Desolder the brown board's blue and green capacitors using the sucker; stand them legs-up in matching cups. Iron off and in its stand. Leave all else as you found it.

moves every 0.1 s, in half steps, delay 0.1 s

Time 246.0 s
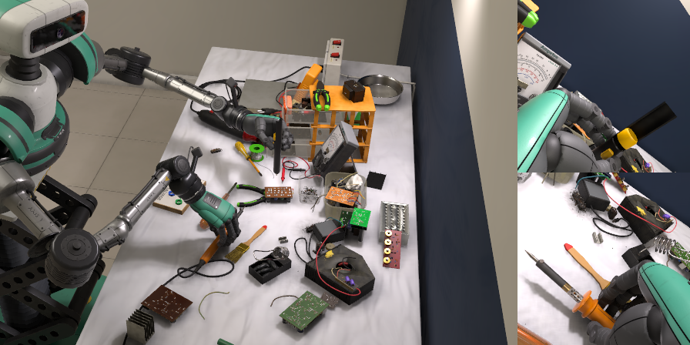C537 R490791579504600508596498471012t519537623i521565626m504563626r487561621l472557609e420748509 L522757626521509403402503479015t515470625i524440625m506440625r490459563l479460557e419751714

R499508498504500498500t499498501i500499500m500501500r500501500l500501500
Rt499498500i500500499m500502500r500502500l500502500
R500500500t499498500i500501499m500503500r500503500l500503500
Rt499498500i500502500m500503500r500504500l500503500
Rt499494500i500506500m500506500r500506500l500507500
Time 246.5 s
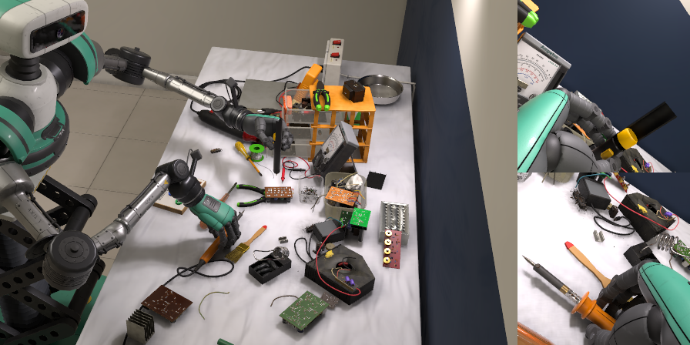C537 R491793579505599509596498471018t518533624i521566626m504565626r487564621l472559609e419749508 L522757626521509403402503479015t515470625i524440625m506440625r490459563l479460557e419751714

Rt498492500i500505499m500504499r500505500l501509500
R500500500500502500500i500502499l500509500
R500498500500512500500t498497500l500507500
R503496501501524502500t498499501i500499500
R503496501501530502500t499499501i500499500
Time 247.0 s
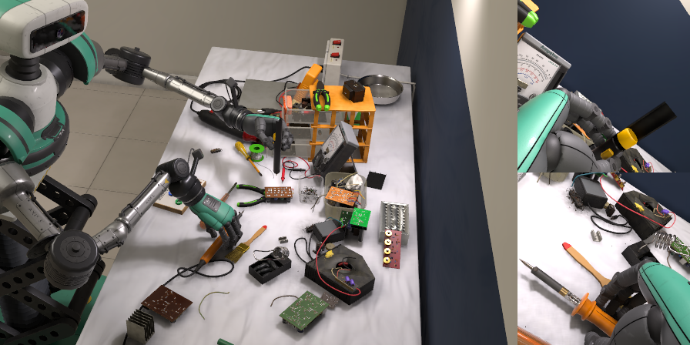C537 R491792579505599509594498466030t516525624i521570626m504570625r487569621l473571609e419749509 L522757626521509403402503479015t515470625i524440625m506440625r490459563l479460557e419751714

R503496501501528502500
R500498500501518502500
R500498500
hold
hold
R498500501496492502500
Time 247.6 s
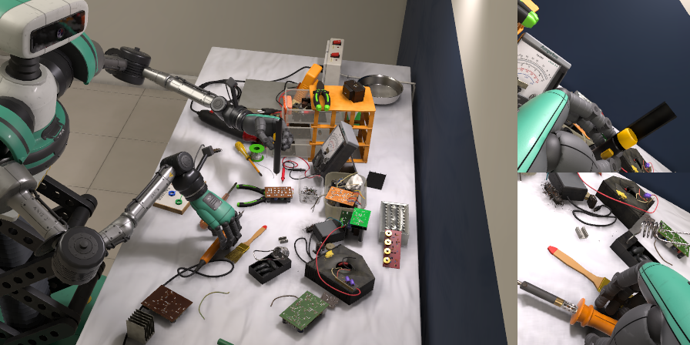C537 R491792579505599509587500451030t515524625i521570626m504570625r487569621l473572609e422750513 L522757626521509403402503479015t515470625i524440625m506440625r490459563l479460557e419751714

R499500503495488503500
R498498501495492503500
R498498501498496501500
hold
R500500500
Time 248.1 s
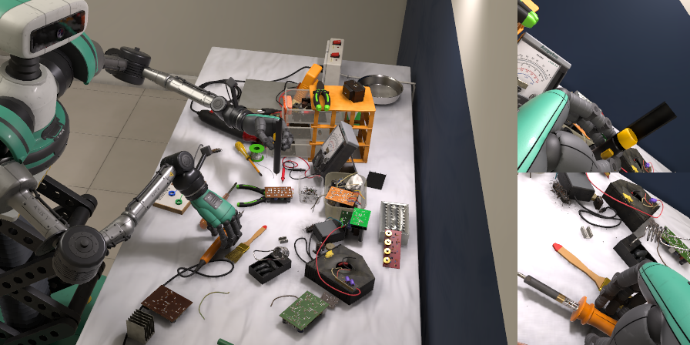C537 R491792579503600507590500456030t515524625i521570626m504570625r487569621l473572609e422750513 L522757626521509403402503479015t515470625i524440625m506440625r490459563l479460557e419751714

hold
Rt500506500i500494500m500495500r500496500l500495500
hold
Rt500506500i500494500m500495500r500496500l500495500
Rt500505500i500494500m500495500r500496500l500495500
Rt500505500i500494500m500495500r500496500l500494500
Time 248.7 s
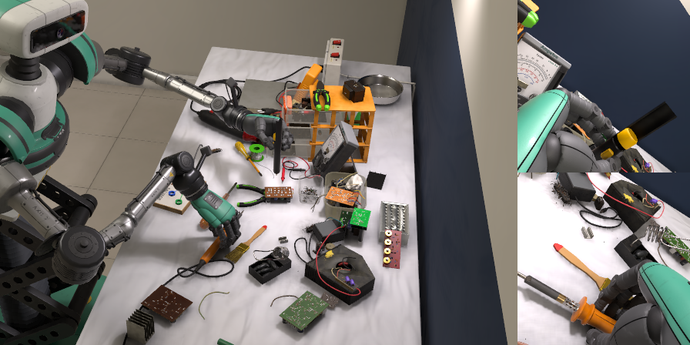C537 R491792579503600507590500456020t515530625i521564626m504565625r487565621l473567609e422750513 L522757626521509403402503479015t515470625i524440625m506440625r490459563l479460557e419751714

Rt500500499i500499500m500495500r500496500l500494500
Rt500506498i499496498m500499499r500493500l500494500
Rt501515495i499493497m500498498r500499500
Rt502523493i499489497m500497498r500498499
Rt502524491i500488496m501495498r501497499
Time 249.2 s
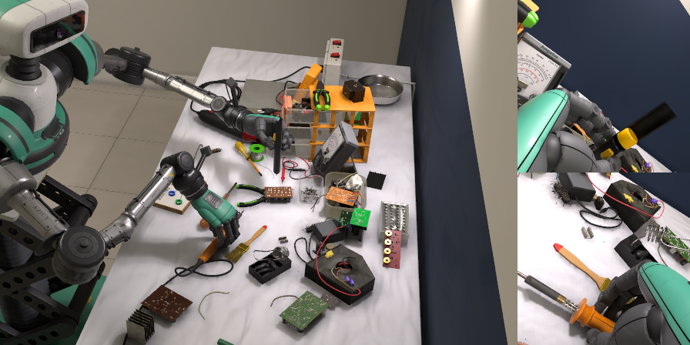C537 R491792579503600507590500456015t515531624i521561625m504561625r487561622l473558610e422750513 L522757626521509403402503479015t515470625i524440625m506440625r490459563l479460557e419751714

Rt502522492r501497499
Ri499486495
hold
Rt501521492m500495498r500497499
hold
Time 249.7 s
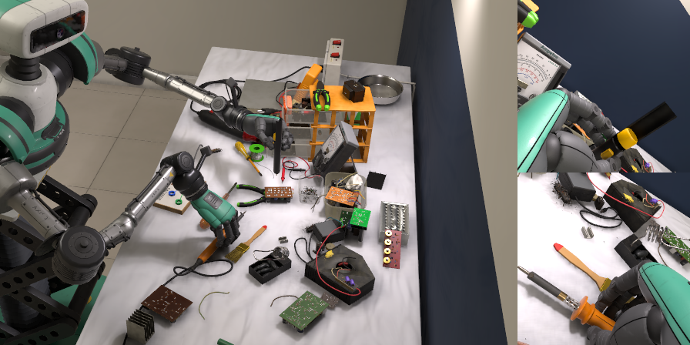C537 R491792579503600507590500456014t516533624i521561626m504561625r488561622l473558610e422750513 L522757626521509403402503479015t515470625i524440625m506440625r490459563l479460557e419751714

hold
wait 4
R500470500e507484497
R498440501499498498500e513474494
R495424503502492490500e504472485
R491428504502484481500
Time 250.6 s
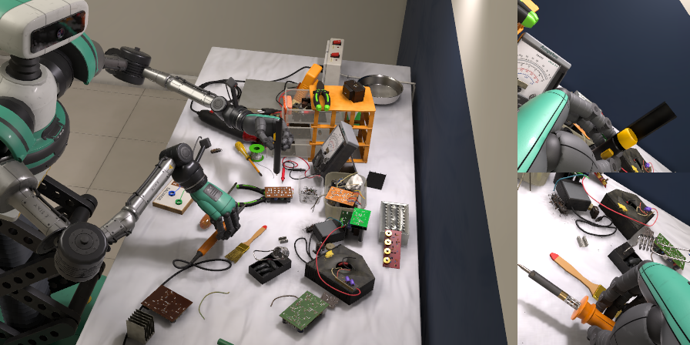C537 R491784579505600507591499458014t516533624i520561626m504561625r488561622l473558610e423747513 L522757626521509403402503479015t515470625i524440625m506440625r490459563l479460557e419751714

R491438504504478476500
R489452505505476473500t500521493r500497499
R490460507506474471500
R490462507506474471500
R489464505504474471500
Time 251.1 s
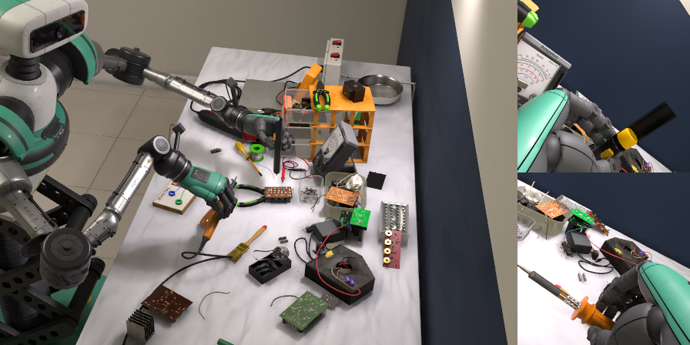C537 R489770581526596514595478477014t516532624i520561626m504561625r487561622l473558610e418744504 L522757626521509403402503479015t515470625i524440625m506440625r490459563l479460557e419751714

R492464506504476471500
R495466507506476471500
R495468507506474471500e464490466 L496500497
R495470507506474471500 L482498476
R497470508504474471500 L465498455
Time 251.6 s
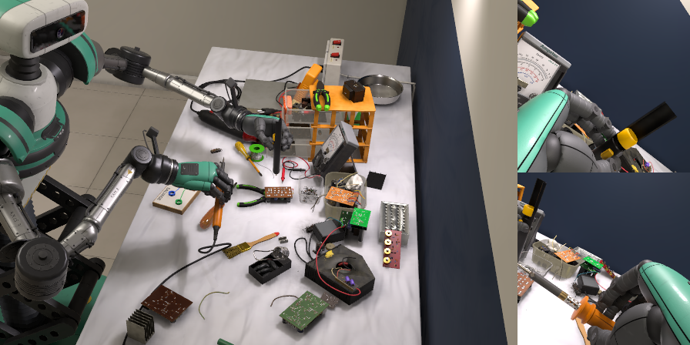C537 R488761583545585526589454496014t516532624i520561626m504561625r487561622l473558610e409742495 L522757625521509403402503479015t515470625i524440625m506440625r490459563l479460557e419751714

R502472508504474471500 L456502446
R503474510507474472500 L452510441499500503500
R504474509507474472500i500487496m500496499r501496498 L446516435497502504500
R507474510506474471500 L445522431495504504500
R508476512506476471500 L450532438496504506500
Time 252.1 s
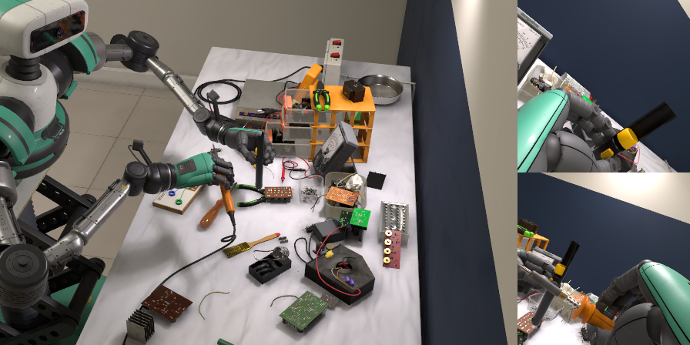C537 R490753587557570542573433513014t516532625i520561626m504561625r488560621l473558609e401742490 L509759610520508402402500480015t515470625i524440625m506440625r490459563l479460557e425740716

R508478512506476471500t499521492r500498499 L460542450496502506500
R510478511506474471500 L476546469
R511478513506474471500 L489548487498502501500
R511476513506474471500 L497532499
R511478514504474471500 L501518502
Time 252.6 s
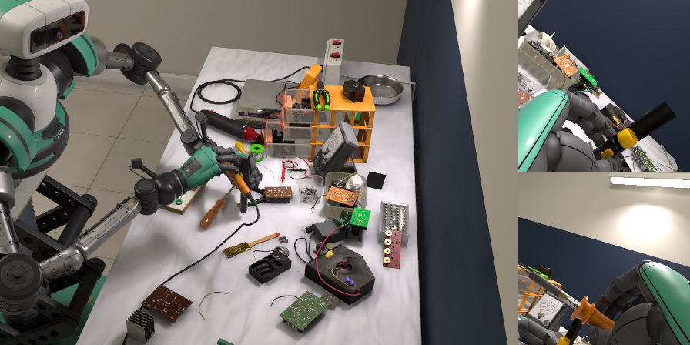C537 R492747590562552559548415523014t516532624i521561626m504561625r487560621l473558609e397749491 L502770601519506402402497481015t515470625i524440625m506440625r490459563l479460557e426747711

R515478517504474471500
R522480523507476472500 L500502500
R531488536506482480500
R539494548503490488500
R541496553501496493500
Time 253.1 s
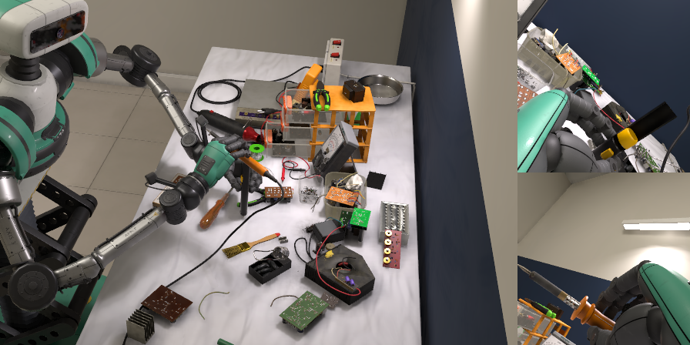C537 R498742598558536573523407527014t516532624i521561626m504561625r487560621l473558609e399765505 L502772601518506402402497481015t515470625i524440625m506440625r490459563l479460557e425749711

R539500548
R523500529
R507498510
hold
hold
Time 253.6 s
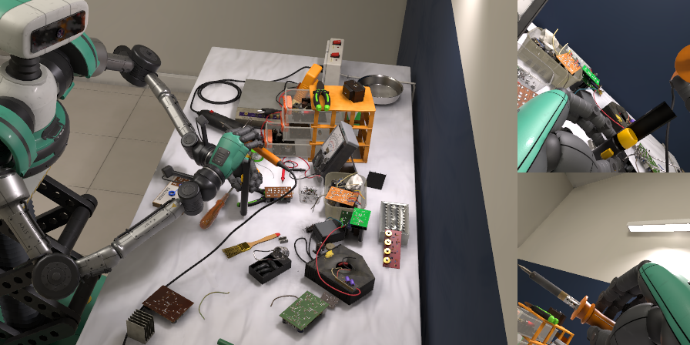C537 R505742606558534574521406527014t516533624i521562626m504561625r487560621l473558609e408766514 L502772601518506402402497481015t515470625i524440625m506440625r490459563l479460557e425749711

hold
hold
R504516498
R505534497500498500500e489524523
R504542500
R502540499
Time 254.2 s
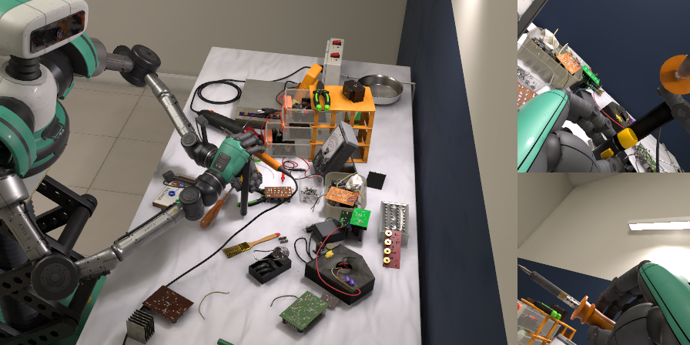C537 R506746605558534574521406527014t516533624i521562626m504561625r487560621l473558609e407769516 L502772601518506402402497481015t515470625i524440625m506440625r490459563l479460557e425749711

R500540500
R500542500t498521492i500486495
R500536500
R500530500
R500526500
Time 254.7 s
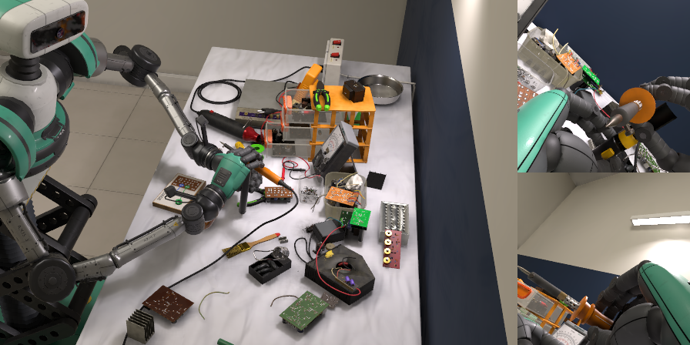C537 R506757606558534574521406527014t516532624i521561626m504561625r487560621l473558609e403774522 L502772601518506402402497481015t515470625i524440625m506440625r490459563l479460557e425749711

R500526500
Rt498518493m500495498
hold
hold
R503516501
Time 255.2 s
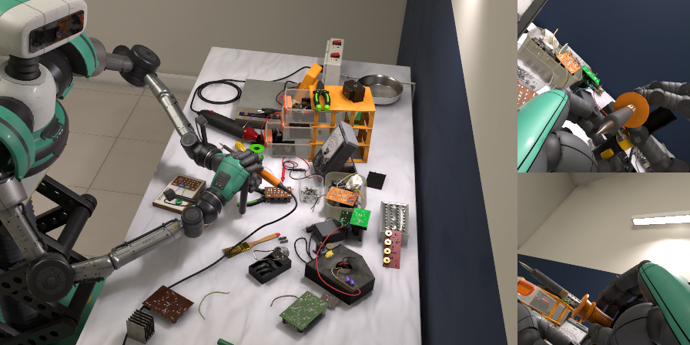C537 R505758605558534574521406527013t516535624i521564626m504563626r487562621l473558610e402775523 L502772601518506402402497481015t515470625i524439625m506440625r490459563l479460557e425749711

Rt497516494i499483494m500493497
hold
Lt500497500i500502500m500501500
Lt500499500i500501500
Lt500501500i500499500m500499500
Lt500501500m500499500
Lt500502500i500498500m500498500
Lt500503500i500497500m500497500
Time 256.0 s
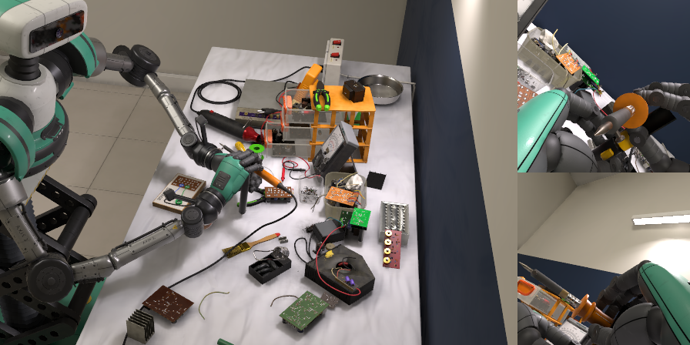C537 R505758605558534574521406527013t516535624i521564626m503563625r487562621l473558610e402775522 L502771601518506402402497481018t515471625i524438626m506438626r490459563l479460557e425749711

Lt500506500i500493500m500493500
Lt500510500i500489500m500488500r500500502l500500501
Lt500508500i500490500
Lm500493500l500500501
Lr500501501l500500501
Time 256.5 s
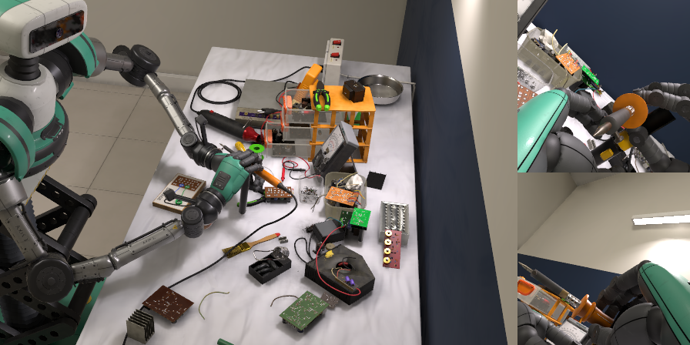C537 R505758605558534574521406527013t516535624i521564626m503563625r487562621l473558610e402775522 L502771601518506402402497481040t515481625i524426626m506426626r490459565l478460558e425749711

hold
hold
Ll501501501
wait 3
Rt496516494
hold
L502500499499508498500
L504498498499518498500
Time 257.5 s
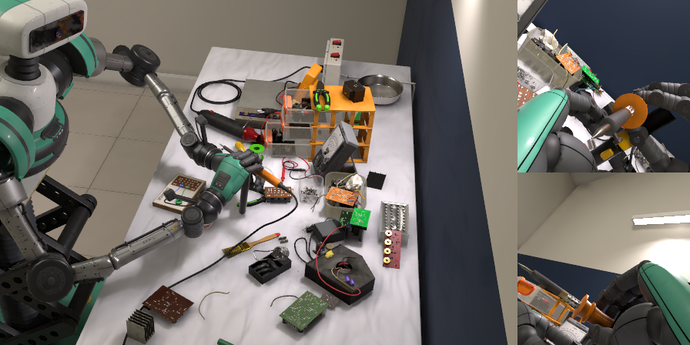C537 R505758605558534574521406527013t515535624i521563626m503562625r487562621l473558610e402775522 L502771601518506402402497482042t515482625i524425626m506424626r490460566l479461560e425749711

L504498500499522498500
L505500502500520500500e497506499
L503502501502520499500
L504498498501520497500
L504500498499520498500
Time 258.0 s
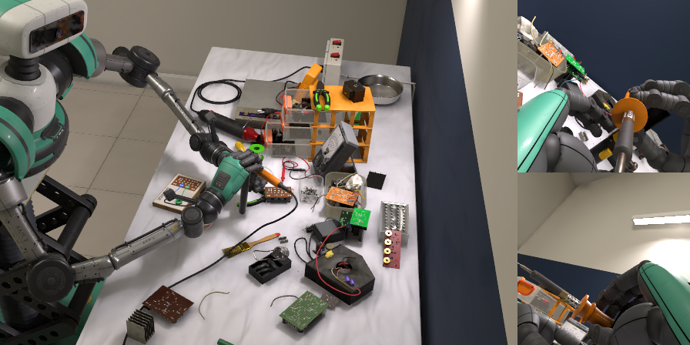C537 R505758605558534574521406527013t515535624i521563626m503562625r487562621l473558610e402775522 L502771601501506400400499499042t515482625i524425626m506424626r490460566l479461560e425750711

L504500498500524500500
L504500500502532499500
L504498500502538499500
L506500499502540499500
L506500499504540498500
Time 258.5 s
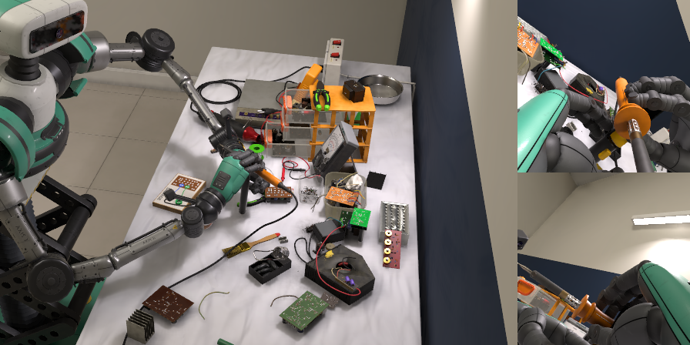C537 R505758605558534574521406527013t515535624i521563626m503562625r487562621l473558610e402775522 L502771601475506403403501525042t515482625i524425626m506424626r490460566l479461560e437735707

L506500499504540498500
L506500499504540498500
L507500497502540499500
L505498497501536497500
L504498498501520497500
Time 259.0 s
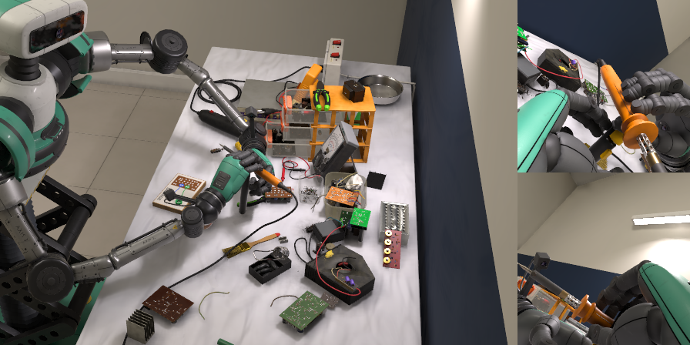C537 R505758605558534574521406527013t515535624i521563626m503562625r487562621l473558610e402775522 L503771601441509420420503559042t515482625i524425626m506424626r490460566l479461560e449729691

L503500501500506500500
hold
L502502499
L502502499500500500500
L505502502
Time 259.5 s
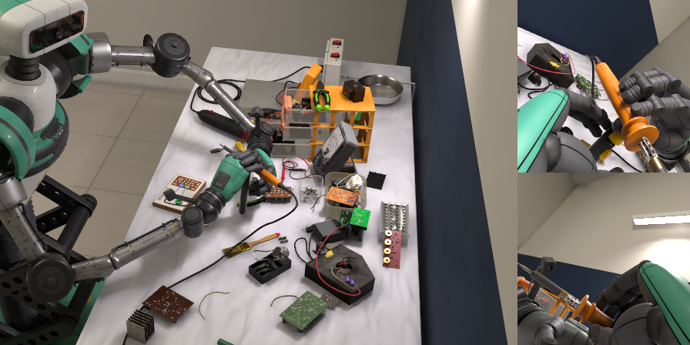C537 R505758605558534574521406527013t515535624i521563626m503563625r487562621l473558610e402775522 L503771601439509421421503562042t515482625i524425626m506424626r490460566l479461560e450729690

L508504503t500495500i500505500m500505500
L511504504t500494500i500506500m500506500
L510504502t500494500i500506500m500506500
L507502501t500494500i500506500m500506500
Lt500494500i500506500m500506500
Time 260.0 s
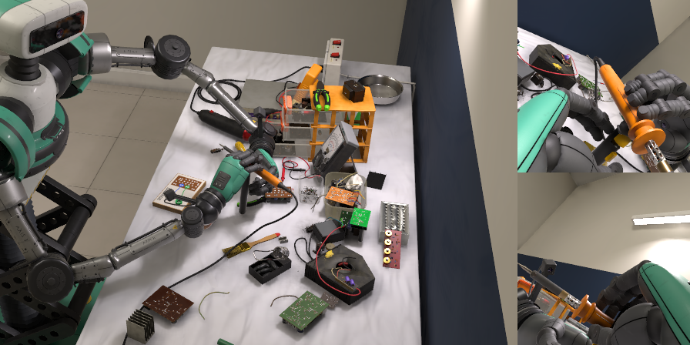C537 R505758605558534574521406527013t515535624i521563626m503563625r487562621l473558610e402775522 L504771602439509421421503562030t515476625i524431626m506431626r490460566l479461560e451730688

Lt500494500i500506500m500506500
Lt500494500i500501500m500506500
Lt500499499m500506499
Lm500506499
Lt500495499i499505499m500501499l500500499
Lr500499499
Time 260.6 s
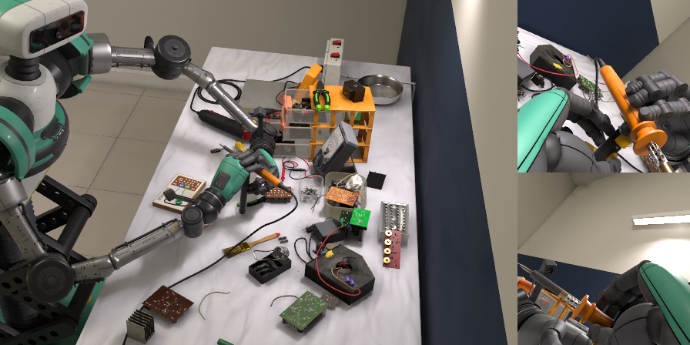C537 R505758605558534574521406527013t515535624i521563626m503562625r487562621l473558610e402775522 L505771602439509421421503562021t515472625i524434626m506438626r490460566l479461560e451730688

Lr500499498l500499498
Li500504499
Lm500502499
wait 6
R503500501
R500486500
R500488500
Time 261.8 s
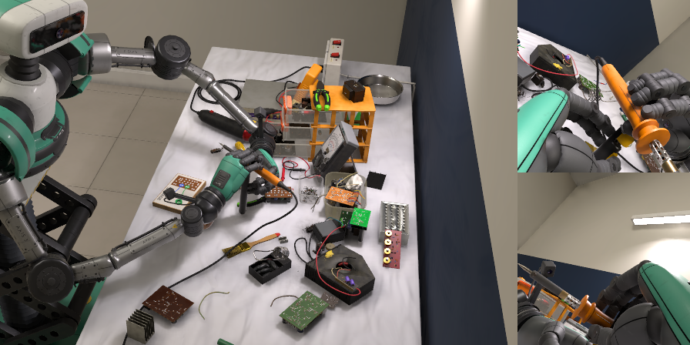C537 R505757605558534574521406527013t515535624i521563626m503562625r487562621l473558610e402775522 L505771602439509421421503562019t515471625i524435626m506438625r490459564l479460558e451730688

hold
L503502501
hold
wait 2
R504522503
R505534502
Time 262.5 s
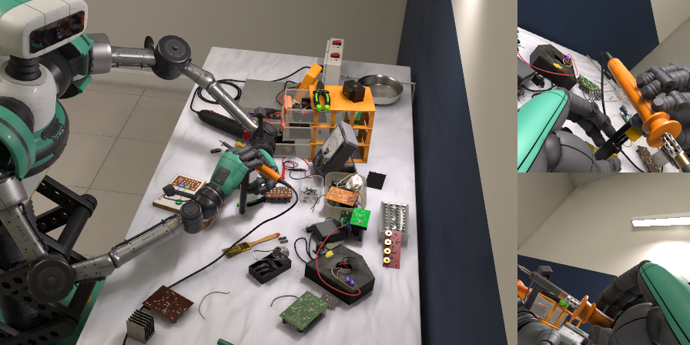C537 R505755605558534574521406527013t515534625i521563626m503562625r487562621l473558610e403774521 L505771602439509421421503562018t515471625i524436626m506438625r490459564l479460558e451730688

R504542503
R503540501
R503532501t498516494i499483494
Rt502519492i499485495r500498499
hold
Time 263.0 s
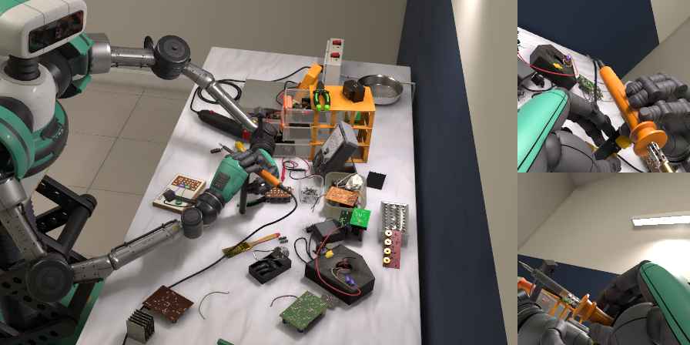C537 R505759605558534574521406527013t516537624i521565626m503564626r487563621l473558610e402776523 L504771602439509421421503562019t515471625i524435626m506438625r490459564l479460558e451730688

hold
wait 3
Lt500498499i500501499m500500501
Lt501500500i500499500m500501500
Lt500501500m500499500
Lt500501500i500498500m500498499
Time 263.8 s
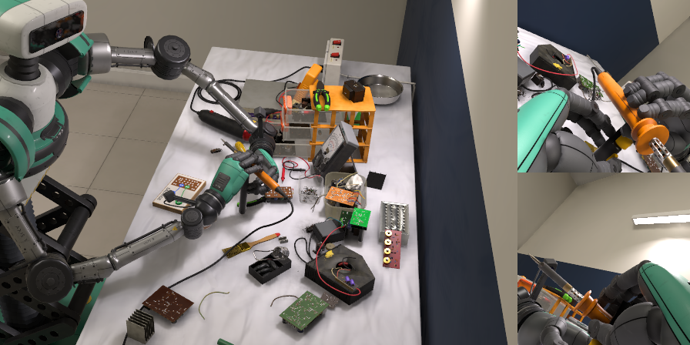C537 R505759605558534574521406527012t518539624i520568627m503565626r487563621l473558610e402776522 L504771602439509421421503562021t515473625i524435626m506438625r490459564l479460558e451730688

Lt500501500i500498500m500497500
Lt500502500i500497500m500497500
Lt500503500m500497500
hold
Lt500501500r500500501l500500501
Lt500499499i500501499m500499500
Lt500498499r500500502
Li499501500l500501501
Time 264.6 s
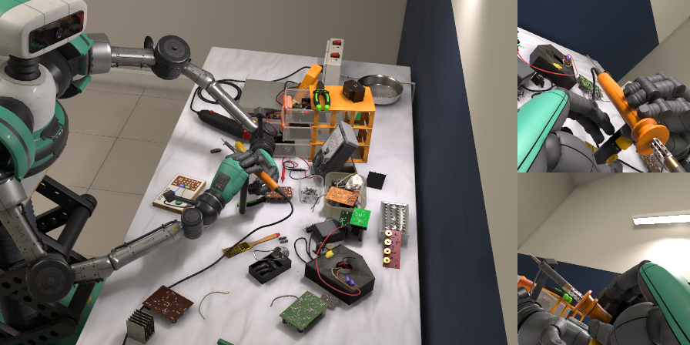C537 R505759605558534574521406527012t518539624i520568627m503565626r487563621l473558610e402776523 L504771602439509421421503562026t515474624i524433625m506433625r490459565l479460559e451730688

L503502501t500495500i499503501m500504501
L501502502i500504500m500504500
Lt500495500i500505500m500505500
Lt500501500i500501500m500506500
hold
Lt500496499i500503499m500500499
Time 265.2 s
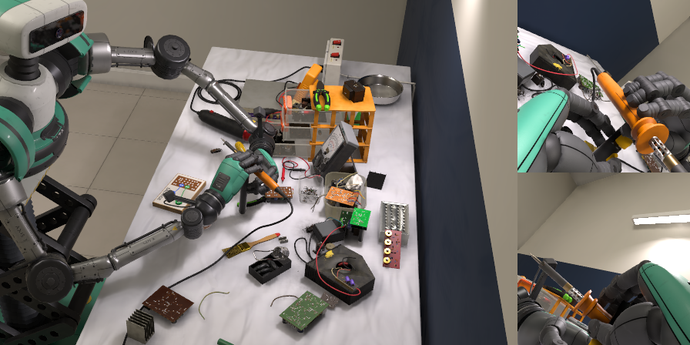C537 R505759605558534574521406527012t518539623i520568627m503565626r487563621l473558610e402776523 L504771602439509421421503562021t515473625i524435626m506439626r490459566l478461559e450730688

L500502500r500500499l501500499
Lr500500498
L503502501l500499498
Lm500501500
hold
hold
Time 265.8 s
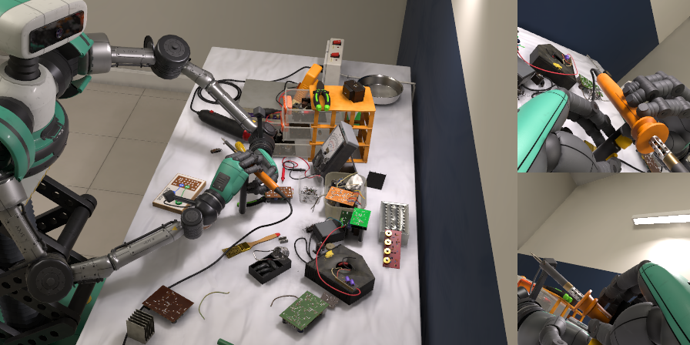C537 R505759605558534574521406527012t519539623i520568627m503565626r487563621l473558610e402776523 L504771602439509421421503562020t515472624i524435626m507438625r490459564l478460557e450730688

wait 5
R503514501
R503504501
R503494501
R500490500
R498492501
R498494501i500484496m501495498r501500500
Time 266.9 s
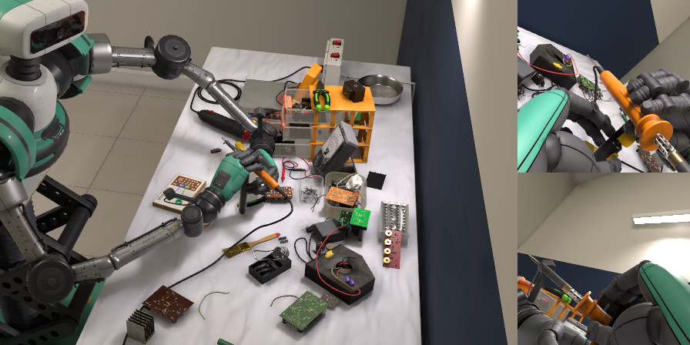C537 R505758605558535574522406527013t518536624i520566626m503563625r487561621l473558610e402775521 L504771602439509421421503562020t515472625i524435626m507438625r490459564l478460557e450730689

hold
hold
Rt500520492i500486496
hold
hold
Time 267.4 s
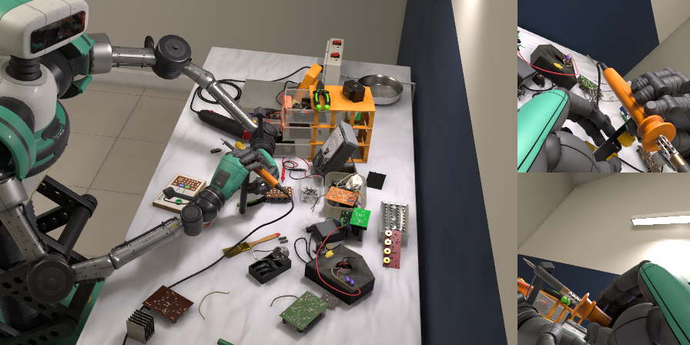C537 R505757605558534574521406527013t518535624i521565627m504563625r488562621l473558610e402775521 L505771602439509421421503562020t515472624i524435626m507438625r490459564l478460557e450730689

hold
hold
R499502498
Rt501520492
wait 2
Rt501521491r500499500
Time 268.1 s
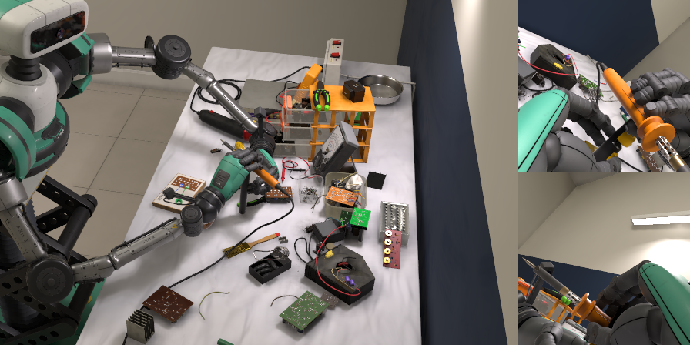C537 R505757605558534574521406527013t518535624i522565627m504563625r488562621l473558610e402775521 L504771602439509421421503562020t515472624i524435626m507438625r490459564l478460557e450730689

R499480503
R498444505
R488424493t501520492m500496499
R472432469
R464458448495504498500
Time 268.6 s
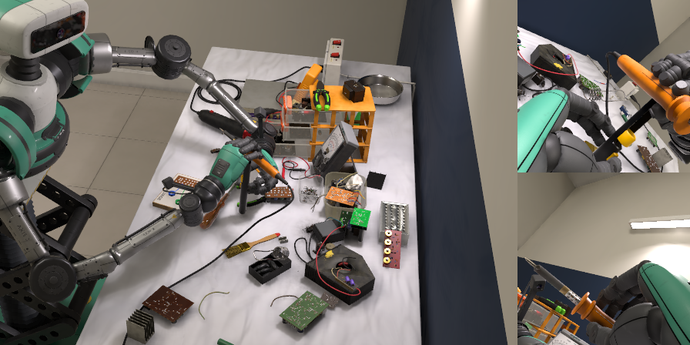C537 R504746604558534574521406527013t519535624i522565627m504563626r488562621l473558610e404768513 L505771602439509421421503562020t515472624i524435626m507438625r490459564l478460557e450730689

R464482440488510497500
R477498451479514499500 L500488500
R494508474473518500500 L500466500
R507508492471522499500 L505450506500494500500
R513510500471522499500 L513452518497486504500
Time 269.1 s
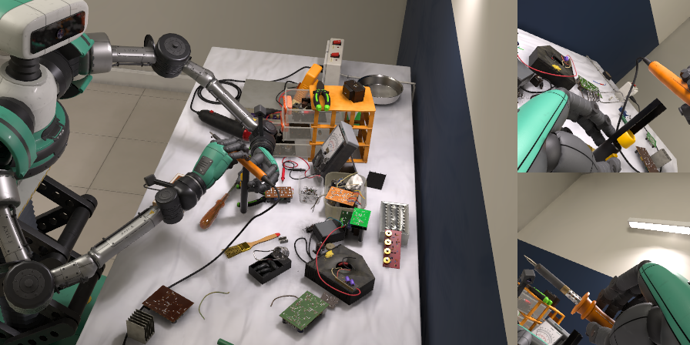C537 R498744593565543563524410537013t519535624i522565627m504563626r488561621l473558610e400758498 L505768602439509421421502562020t515471624i524436626m507438625r490459564l478460557e450728690

R517510503471522499500t502521491r500499500e543392470 L522464527497476508500
R520514504469524500500 L528482531496470511500
R519514502468524498500 L532496534496468511500
R518516505468524498500 L532502534496466511500
R518514505469524500500t500520492i499485495r500498499 L534500533495466509500
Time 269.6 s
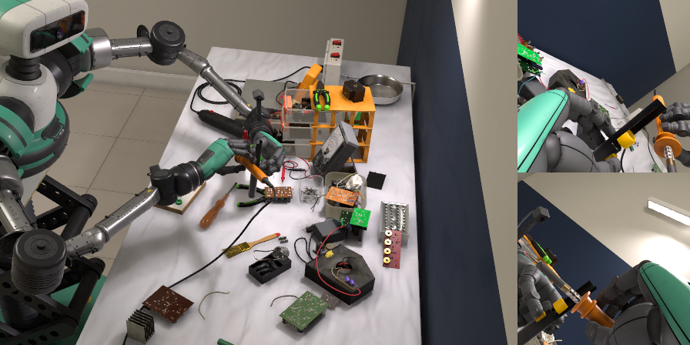C537 R503748592576555534532422554013t520536624i522565627m504563626r488561621l473558610e411734493 L511761608456504410410498544020t514471624i524436626m507437625r490459564l478460557e445725700

R519514507469522500500 L532498534495466509500
R519514507469522500500 L532500534496466511500
R519514507469524500500e542468536 L531498532496466511500
R519514507469524500500r500500501e542470542 L531500532496466511500
R520514508471522499500e542476546 L534500533495466509500
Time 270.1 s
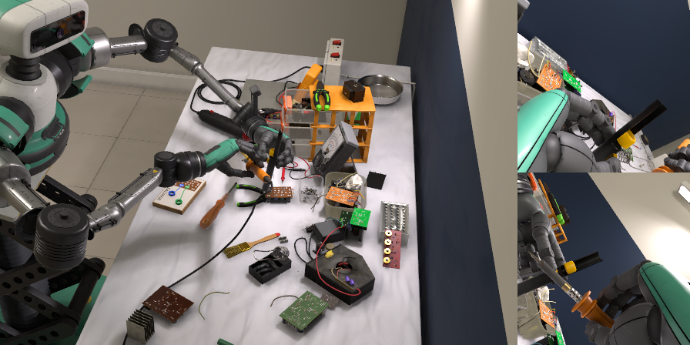C537 R509752592580559501544439566013t520536623i521565627m504563626r488560621l473558610e421724500 L521761617485498401402490515020t514471624i524436625m507437625r490459564l478460557e439727707

R520516508471522499500e541482549 L534500533495466509500
R519516507469524500500r500497499 L533500531496466511500
R520516506468524498500 L526508527495470509500
R520518510468522498500 L515526517496480506500
R524524517472520498500 L507530510499490503500
